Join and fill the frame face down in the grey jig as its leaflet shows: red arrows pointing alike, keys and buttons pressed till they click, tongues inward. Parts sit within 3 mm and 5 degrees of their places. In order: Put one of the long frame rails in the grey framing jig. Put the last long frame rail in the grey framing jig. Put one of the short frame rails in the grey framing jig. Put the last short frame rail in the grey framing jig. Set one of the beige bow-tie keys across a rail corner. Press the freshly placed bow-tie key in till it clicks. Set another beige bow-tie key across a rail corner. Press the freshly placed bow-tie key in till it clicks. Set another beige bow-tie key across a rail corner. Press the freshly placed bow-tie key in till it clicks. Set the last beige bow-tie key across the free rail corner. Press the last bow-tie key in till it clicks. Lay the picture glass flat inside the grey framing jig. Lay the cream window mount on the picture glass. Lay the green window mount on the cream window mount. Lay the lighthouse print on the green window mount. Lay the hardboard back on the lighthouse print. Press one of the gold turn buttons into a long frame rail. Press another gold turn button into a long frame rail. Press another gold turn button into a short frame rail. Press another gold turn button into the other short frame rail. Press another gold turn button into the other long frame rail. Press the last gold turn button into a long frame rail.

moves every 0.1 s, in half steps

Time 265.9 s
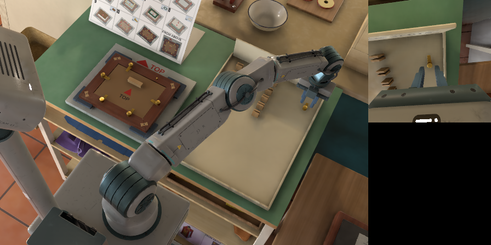C558 R619817470500600499586500449025e543742429

R500514500500498498500
R500528500
R500538500502496498500
R500536498
R500524500
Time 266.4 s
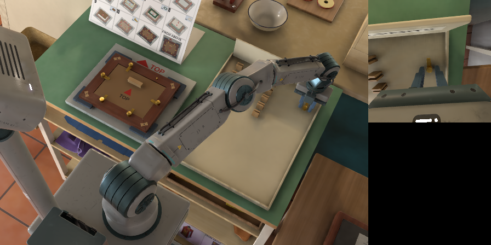C558 R619824470501600500587499451025e542745430

hold
hold
R500500500
R500500500500500500475
hold
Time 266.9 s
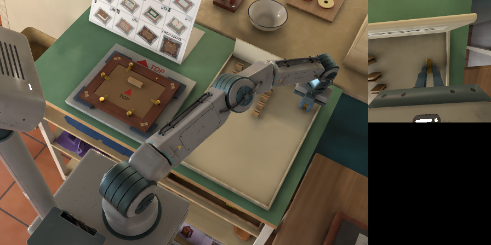C558 R619825470501600500587499451014e543745430

hold
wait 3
R500494500
R498484500
R496464500500498500500
R488444501500492500500
